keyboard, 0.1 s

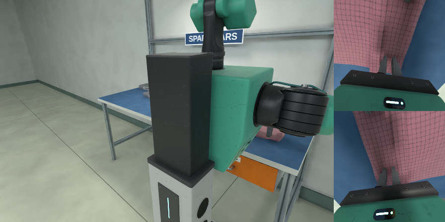R 549 518 909, 3 100 3, 68 -5 74, 14. L 443 518 1002, 2 100 2, -67 3 -74, 13. Base. Camera 1332, -2 36 93, 100 5 0

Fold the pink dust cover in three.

R> d1 r1 w2 z11 L> d2 w2 z9
